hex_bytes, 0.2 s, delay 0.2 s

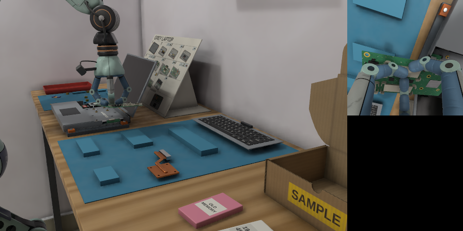R -189 258 990, 2 100 -7, -20 7 98, 11, tips 0 -3 129, 17 6 132, -18 9 133. Base. Camera 345, 0 28 96, 100 2 0

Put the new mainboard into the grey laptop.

8879B78327BF7F581EFFF800800800800800800800800800800800800
